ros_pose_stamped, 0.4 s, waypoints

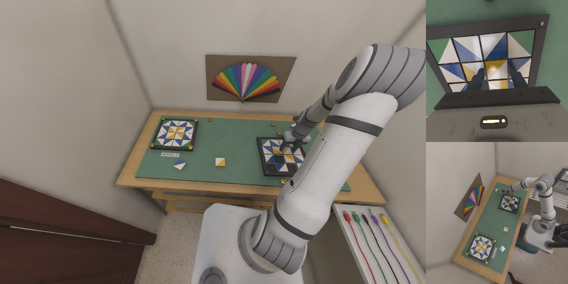R 508 -166 43, 0 0 -100, 13 -99 0, 58. Base. Camera -2 162 672, 61 10 -78, 16 -99 0
pose: {position: {x: 0.5083, y: -0.1657, z: 0.0426}, orientation: {x: -0.998, y: -0.066, z: -0.002, w: 0.001}}
gripper: {position: 0.0578}
base: {forward: 0.0000, left: 0.0000, turn_left: 0.000}

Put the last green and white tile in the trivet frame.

pose: {position: {x: 0.5318, y: -0.1756, z: 0.0686}, orientation: {x: -0.996, y: -0.093, z: -0.002, w: 0.001}}
